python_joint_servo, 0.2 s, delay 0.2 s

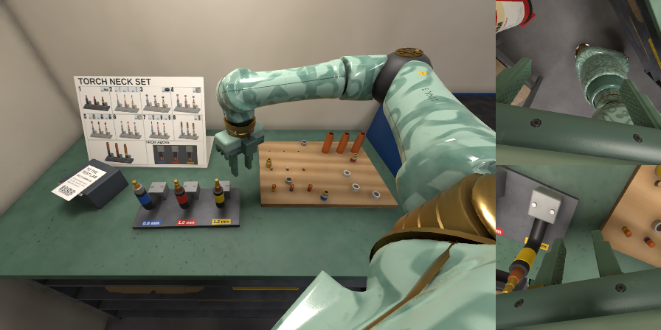R joints 109 60 -103 112 123 -100 86, 463 -288 130, 0 0 -100, -5 -100 0, 34. L joints 144 65 -109 123 158 -121 98, 383 290 298, 0 0 -100, 0 -100 0, 110. Torso joints 273. Base. Head -40 44. Camera 156 -53 512, 55 -46 -69, -64 -77 0
right.servo_j([1.895, 1.039, -1.797, 1.962, 2.142, -1.750, 1.500])
right.gripper.move(0.034)
left.servo_j([2.515, 1.132, -1.908, 2.138, 2.757, -2.115, 1.712])
left.gripper.move(0.110)
torso.move(0.273)
base.move(0.000, 0.000, 0.000)
head.move(-0.698, 0.766)

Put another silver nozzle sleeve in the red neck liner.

right.servo_j([1.800, 1.304, -1.815, 2.004, 2.009, -1.685, 1.377])
left.servo_j([2.515, 1.131, -1.908, 2.139, 2.756, -2.115, 1.713])
